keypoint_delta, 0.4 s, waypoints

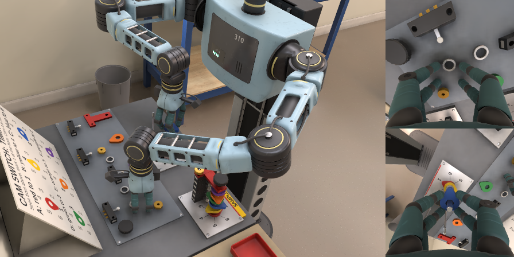R -1 758 885, 1 100 0, -44 0 -90, 19, tips 18 -18 132, 19 18 131, -19 16 131, -19 -17 131. L -67 867 675, 0 100 0, -17 0 99, 33, tips 18 24 131, 19 -25 131, -19 -24 131, -19 25 131. Camera 887, 6 65 75, 100 -9 0

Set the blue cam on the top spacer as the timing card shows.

R499512500494500487507500513t500505499i501491497m501493498r501504499 L500503499499500506501500497t500501499i500500500m500498501r500499500
